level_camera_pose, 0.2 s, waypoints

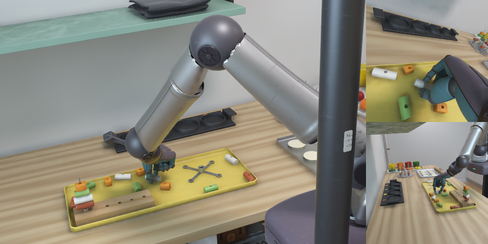R -142 656 1103, -14 97 20, 37 -14 92, 6, tips 15 31 125, 16 62 126, 6 44 74, -10 41 66, -21 40 59. Base. Camera 1498, -4 41 91, 100 9 0
R465664526486597520537486592006t500500500i500500500m500500500r500500500l500500500 B500500500

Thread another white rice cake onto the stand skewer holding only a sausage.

R465664526486597520537486592000t500504499i501493498m500500498r500500497l500500498
